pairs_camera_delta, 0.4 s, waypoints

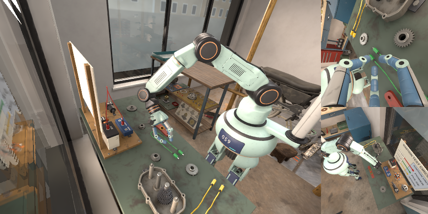R 40 161 752, 44 90 -7, -51 31 80, 23, tips 0 -19 147, 17 10 147, -17 10 147. Base. Camera 613, 9 -83 -55

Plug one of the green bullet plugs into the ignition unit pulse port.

position x=+29 y=+61 z=-3 rotation rx=-0.5 ry=+0.3 rz=+0.8 grip=+1 thumb thumb_x=+0 thumb_y=+0 thumb_z=+0 index index_x=+0 index_y=+0 index_z=+0 middle middle_x=+0 middle_y=+0 middle_z=+0
